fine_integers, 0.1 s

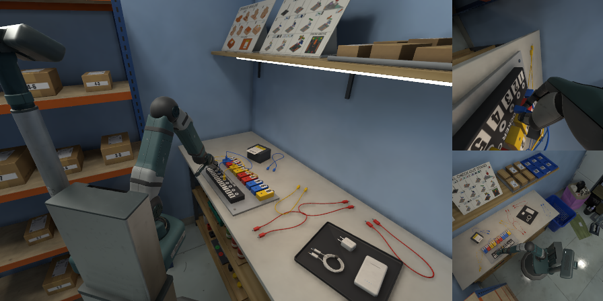R 612 -93 72, 38 -55 -74, 83 56 1, 0, tips 15 38 124, 18 59 125, 6 44 68. Base. Camera -438 -438 742, 86 25 -45, 26 -96 -3
61202,-9324,7190,11598,21667,-4374,0,1495,3762,12352,1754,5920,12530,649,4368,6790,0,0,0

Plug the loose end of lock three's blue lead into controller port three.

61083,-9304,7156,11596,21686,-4398,0,1782,6047,11318,2005,3436,11428,649,4365,6537,1,-1,-1
